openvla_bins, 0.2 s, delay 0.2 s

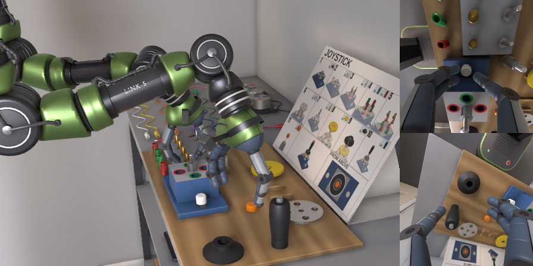R 69 99 974, 1 91 42, -69 -30 66, 76, tips 0 -47 146, 12 46 147, -12 46 147. L -33 59 1279, 2 93 37, 99 -6 10, 24, tips 0 21 145, 12 -20 147, -12 -20 146. Base. Camera 601, -6 -93 -37

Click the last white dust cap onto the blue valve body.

128 128 128 128 128 128 156 128 128 128 128 128 128 128 128 128 128 128 128 128 128 128 19 128 125 128 128 131 128 128 130 128 128 128 128
